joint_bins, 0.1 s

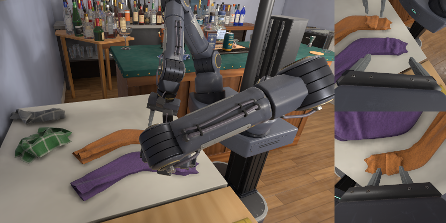R joints -30 47 14 99 -46 55 14, 418 42 848, 16 -10 -98, 84 -52 19, 50. L joints 38 49 38 71 -14 92 -122, 472 265 879, -38 -55 -74, -83 56 0, 110. Torso joints 444. Base. Camera 685 681 1301, -37 -79 -49, -91 40 4

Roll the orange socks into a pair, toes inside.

125 128 127 129 125 128 132 116 128 128 128 128 128 128 128 255 128 128 128 128
